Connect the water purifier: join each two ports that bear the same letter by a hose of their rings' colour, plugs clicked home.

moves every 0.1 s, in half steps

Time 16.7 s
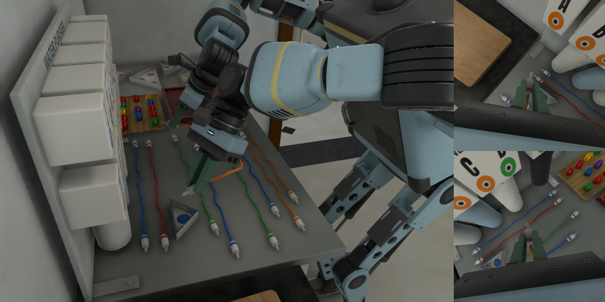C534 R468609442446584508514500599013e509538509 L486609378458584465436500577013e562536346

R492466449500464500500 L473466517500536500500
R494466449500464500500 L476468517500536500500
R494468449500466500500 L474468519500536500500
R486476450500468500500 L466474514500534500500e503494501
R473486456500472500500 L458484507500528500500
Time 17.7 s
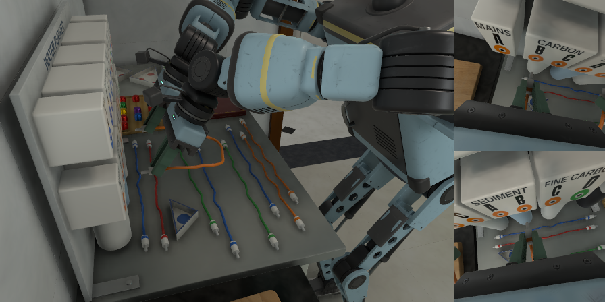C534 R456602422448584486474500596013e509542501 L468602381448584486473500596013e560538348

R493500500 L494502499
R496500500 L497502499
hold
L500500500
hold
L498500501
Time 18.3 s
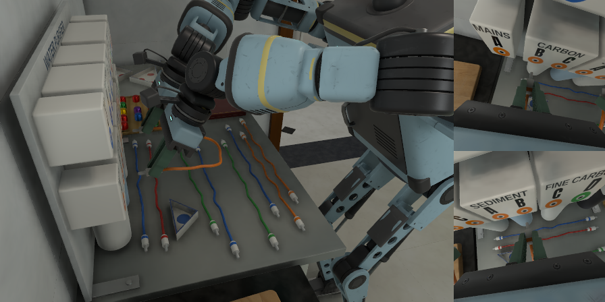C534 R455602422448584486474500596013e509542501 L467603381448584485473500596013e559538348

R493500497 L492502498
R483500496 L482504497500502500500
R478502495500498500500 L475504497
R475502494 L473504498
R476502496 L476502496
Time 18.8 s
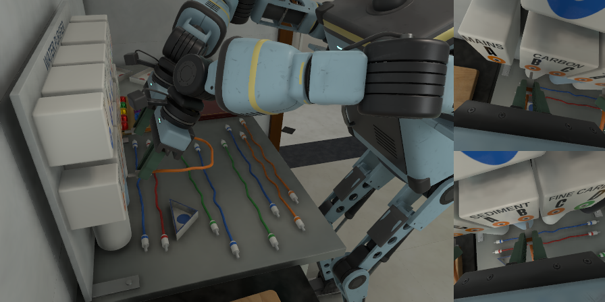C534 R450603421448584486473500596013e509544499 L461604380448584486474500596013e557540350

R479500497 L480500494
R478500495 L480500494
R475502494 L477500493
R470506497 L472504489498500501500
R465508496499500503500 L464506484
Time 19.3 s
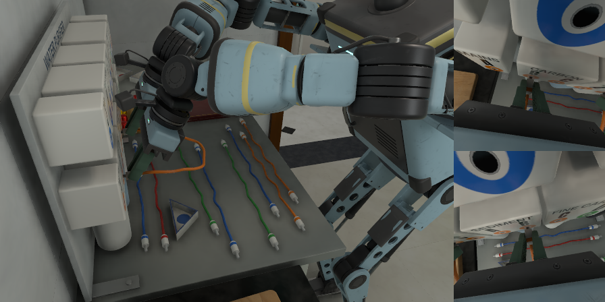C534 R446602419449585485472500596013e510547495 L457603379449585486474500597013e554543353

R458510498 L463508483
R450512496 L456512478499500506500
R454514498498502504500 L456512478
R457514499
R469510500 L473508486
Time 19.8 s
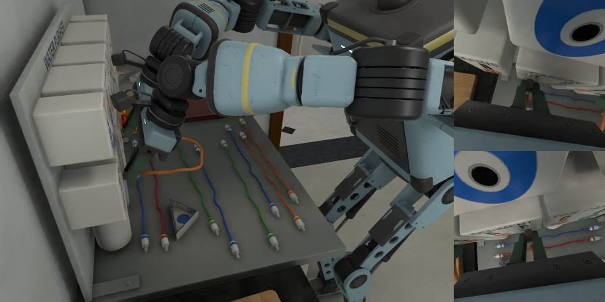C534 R445602419449585485472500596013e510550492 L456603378449585486474500597013e552545355

R484508501499500506500 L486506492
R494506501500500504500 L496504498499498503500
R504502502 L504502500
R504502502 L506500501
R504502502500500500500
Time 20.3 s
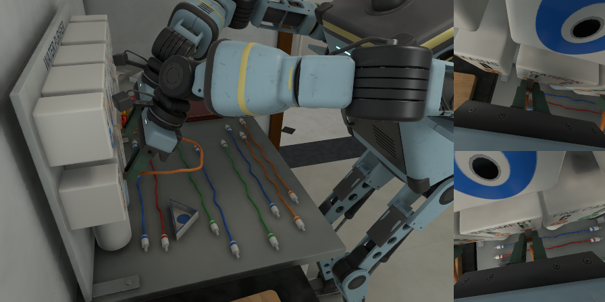C534 R445603419447584485472500596013e509547496 L456603378448584486474500597013e554543353

hold
hold
R503498501500500500500 L503498501500500500500 B500500500
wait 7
R502500499500500500510 L500500500500500500510
R500500500500500500508 L500500500500500500508
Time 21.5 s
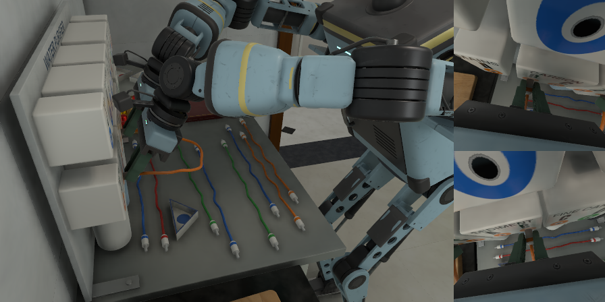C534 R445603419447584485472500596022e509547496 L456603378448584486474500597021e554543353

hold
L500500500
R504494502 L506494501
R520476506 L520476506
R540460515500504500500 L540460511500498500500
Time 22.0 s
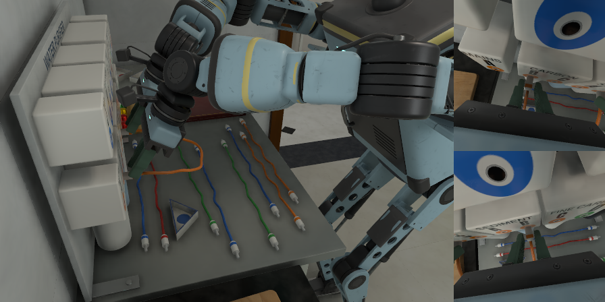C534 R448599420447584485473500596021e509545497 L459600379448584486474500597021e555541352

R560466536500512500500 L565464518500490500500
R574482555500518500500 L586482525500480500500
R580498568500522500500 L592500528500476500500
R580508573501526497500 L594510526500474500500e524468492
R581512574501526497500 L596512525499474498500
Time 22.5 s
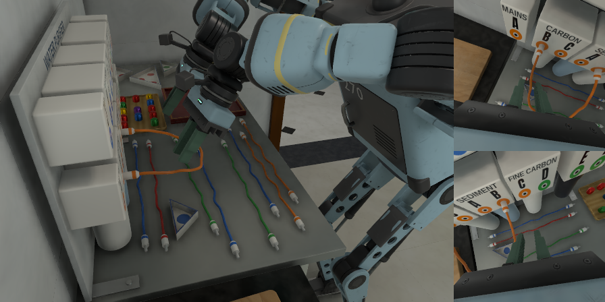C534 R468596436445584495491500600021e510534512 L482597386451583476456500590021e563532347

R581514574500526500500 L595512528499474498500
R580516575500528500500e511476540 L593516529502472499500
R578518576501530497500e512476535 L591520529502470499500
R568524580501532497500 L584524526499466498500
R557532585502536499500 L575530526499464498500
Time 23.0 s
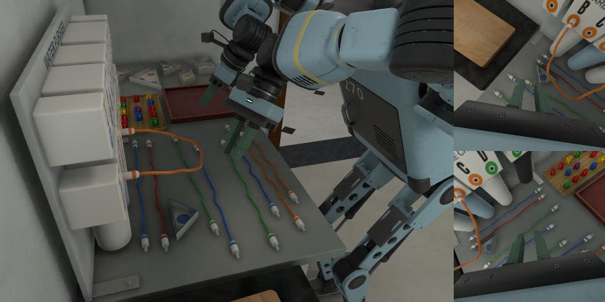C534 R489601458446584509518501598021e513529524 L506602394459583463433500574021e564527350

R544538583502538499500 L561536526501462497500e472498538
R534540578502538499500 L550540523502462499500
R527542575501536497500 L541542521500462500500
R524544570499536498500 L537542522500464500500
R523544571500538500500 L536542525500462500500
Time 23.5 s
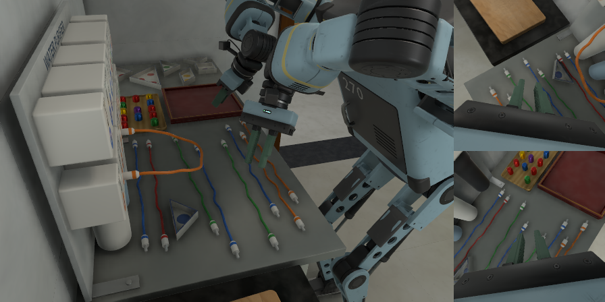C534 R497612478453584527551501586021e512533532 L519613400475584451411500546021e555529361

R523542568500538500500 L536542525502462499500
R525542567500536500500e499516522 L537542526502464499500
R528542565502536499500e498520523 L540542530500464500500
R532542563500536500500e497526525 L540542534500462500500
R532544563500536500500 L541544536500462500500
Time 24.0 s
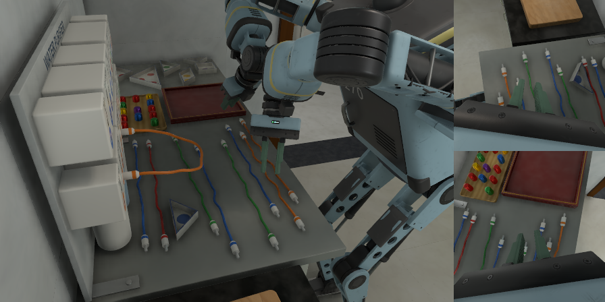C534 R504624496465584542577501564021e511539538 L530624409493584446401500513021e547537371

R535546561500536500500 L542546537500464500500
R540548560500536500500 L546548540502464499500e479536541
R541548555500532500500 L546546540502466499500
R541544547500528500500 L545544538500470500500
R538538538499524498500 L539540532500476500500
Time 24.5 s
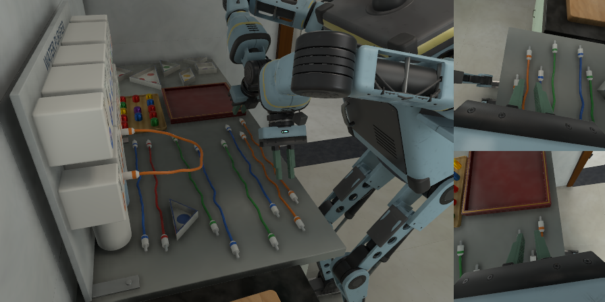C534 R515636511479584550593501538021e511548546 L542636419510584446402500482021e541548382

R531532528499518498500e503534520 L533534527500482500500
R522524520500514500500e502534515 L523524519500486500500
R514516515500510500500e503526517 L515516512502492499500
R507508507e503514512 L509508506503496501500
R504504502e501510506 L505504504
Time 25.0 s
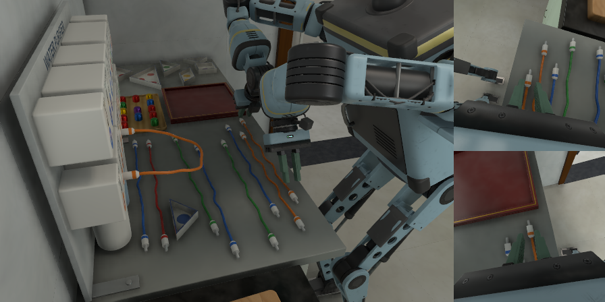C534 R520641515484584552596500529021e511556551 L547641423515584448404500472021e539553386

R503502501e500502500
Re500500496
hold
hold
R497512511502502499500 L504512488
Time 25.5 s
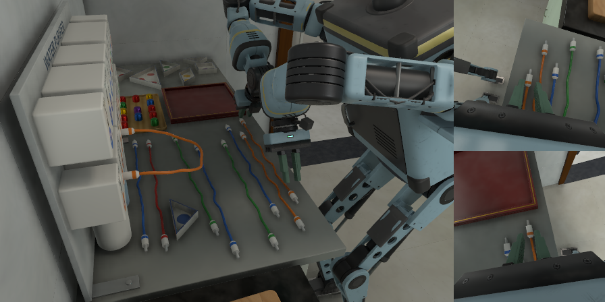C534 R520641515484584552596500529021e511556551 L547642423515584448404500473021e539553386

R494524520 L506524480498498501500
R493532519e506532522 L505532481
R496532512e506542522 L502532487
R499528506 L501526494
R498518501 L501518497
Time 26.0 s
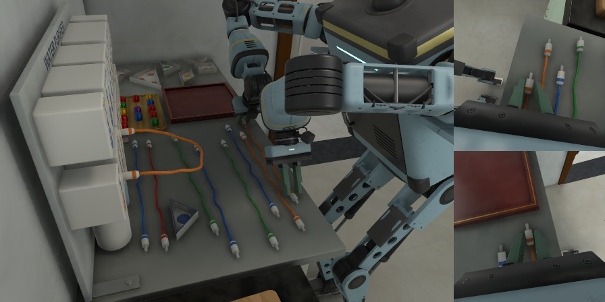C534 R519649519485584553596500528021e512563555 L548649419515584447404500472021e539558385

R500510500 L502512499
R500506500 L500508500
R500504500
hold
R500502500500500500479 L500500500500500500479
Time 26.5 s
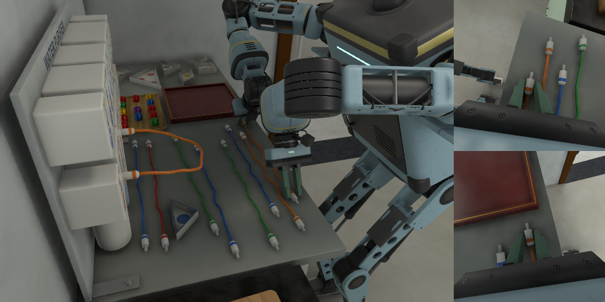C534 R519650519485584553596500528021e512564554 L548651419515584447404500472019e539559385

hold
hold
hold
R497498499 L500496500
R497484499 L500482500
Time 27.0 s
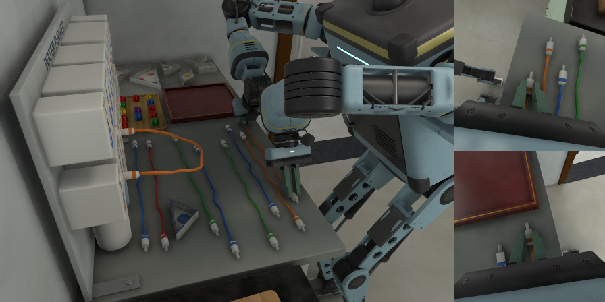C534 R519650519485584553596500528013e512564554 L548650419515584447404500472013e539559385

R500470500 L500470500
R501476502 L500476500
hold
R500500500
hold
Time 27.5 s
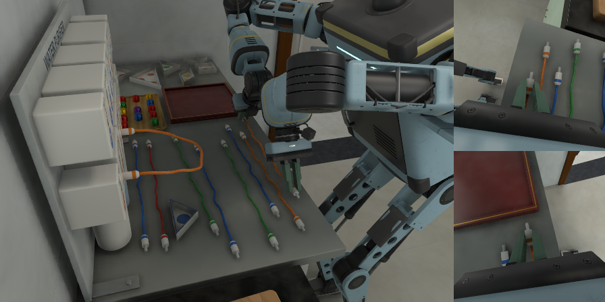C534 R519646519485584553596500528013e513562556 L548646419515584448404500472013e539556384

hold
R483482487500490500500 L484482489500510500500
R464464473499480498500 L465464477500522500500
R451450460499472498500 L451450469500530500500
R449442452500466500500 L441444466499534498500
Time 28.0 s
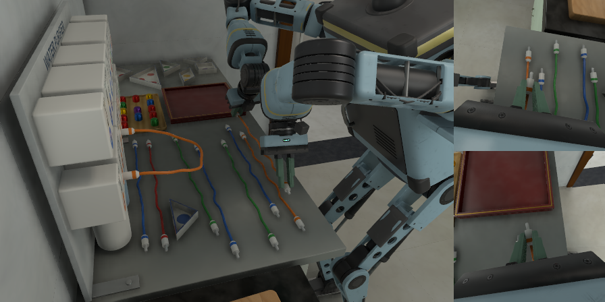C534 R511638512477584549590499544013e512557554 L540638414506584446401500489013e541550380

R448440447499464503500e495454473 L441442469499538498500e519444474
R456446447500464500500e494458475 L447446472500538500500
R460448447500462500500e499464475 L452448476498538501500
R464450445500462500500e500464477 L454450479500538500500
R467452443500462500500 L455452481500538500500
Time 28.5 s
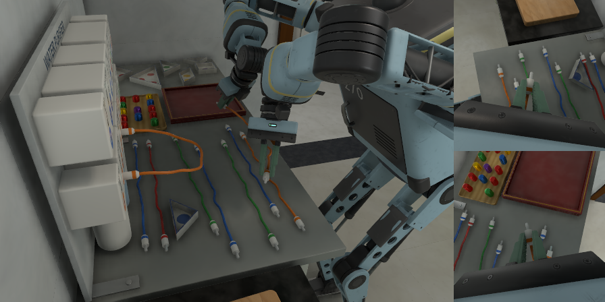C534 R499623498461584538569499572013e512546547 L526624407487584447403501524013e546537373

R469450442500462500500 L456452482500538500500
R470450441498462501500 L457450487498538501500
R472452440498464501500 L459452488498538501500
R473452437500464500500 L459452490500538500500
R474454436500462500500 L457454491500538500500
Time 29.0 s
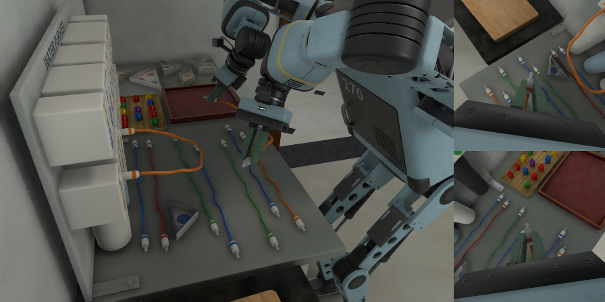C534 R492610481451584522540500592013e512539542 L514610403469584455418500557013e553529364

R471458434500462500500 L453458492500538500500
R464460431501464502500e500476474 L446460493500538500500
R455466427500464500500 L438466491500538500500
R445472423500462500500 L427472489500538500500
R434482421498462501500 L416482486500538500500e507508481
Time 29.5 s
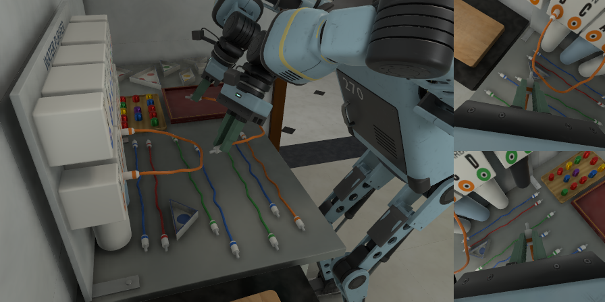C534 R480601461446584504506499600013e512535534 L497601401455584469443500582013e559528356

R426488419498464501500 L409488486500538500500
R422492419500464500500 L403492485498536501500
R420494420500466500500 L403496485498534501500
R423500432498472501500 L409500486500528500500
R430508447498480501500 L418506485501522502500
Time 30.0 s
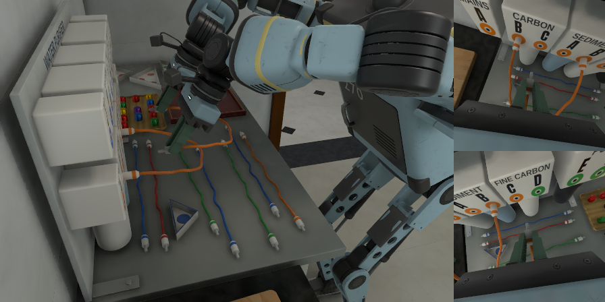C534 R461599442447584488478500598013e508540522 L474600396449584482468501595013e556534354

R438514465e493520458 L432512486
R448516480501496502500 L448516488500504500500
R463512490 L464512494
R476508496 L476508496
R487504498 L487504498
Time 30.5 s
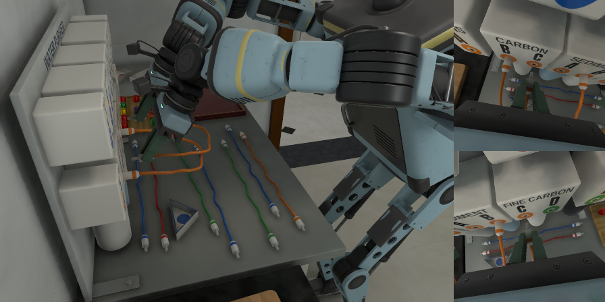C534 R448602436447584486473499596013e507544514 L460603393448584485473501596013e552540358

R494504499 L494504499
L497500499
R499500498
L500500500
R500500500
hold
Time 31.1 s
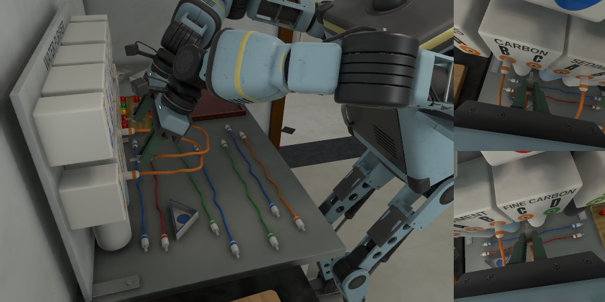C534 R448603436447584486473499596013e507545513 L460604393447584485473500596013e551541358

R494500499498498501500 L493498500
R486500497 L486498500
R482500497 L482500497
R482500494 L481500495
R480500494 L478500495
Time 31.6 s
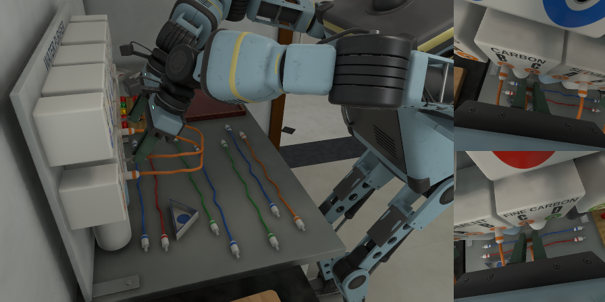C534 R444603435447584485473500596013e506546512 L456603392448584485473500596013e550542360

R475502494499500503500 L477500493
R469504496 L472504489
R467506497 L467506485499500503500
R460510496499500503500 L463508483
R453512496 L457510480499500506500
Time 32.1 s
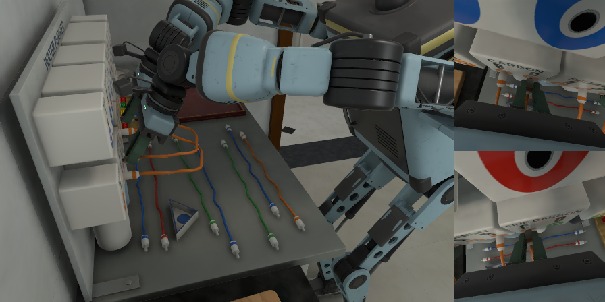C534 R441602434448584485472500596013e507549508 L453603392449585486474500596013e547545363

R454512498499500506500 L459512479
hold
R468510498 L474508485
R483506499499500506500 L488506491
R496504500499500503500 L498502497499498503500e506484494
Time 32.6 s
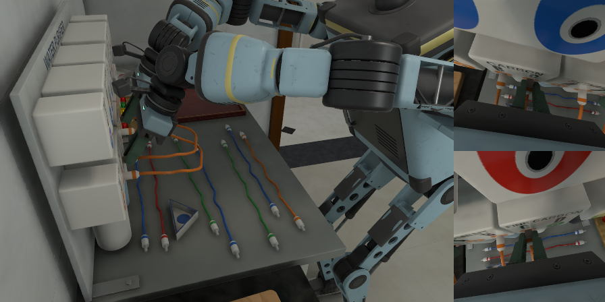C534 R441602434447584485472500596013e506548509 L453603391448584486474500597013e548545362

R504502502 L506500501e505484497
R506502501 L507500503
hold
L506500501
hold
R503498501500500500500 L503498501500500500500 B500500500
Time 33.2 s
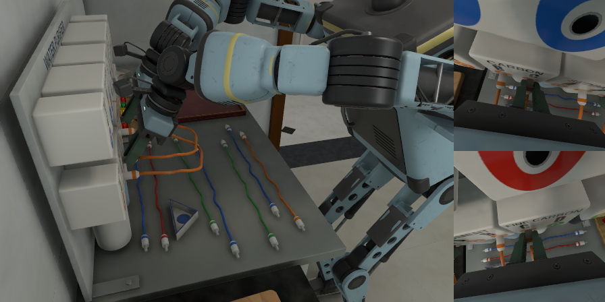C534 R441603434446583484472500596013e506547510 L453603391447583485474500596013e548543362

hold
hold
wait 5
R503498501500500500510 L503498501500500500510
R501498502500500500508 L501498502500500500508
hold
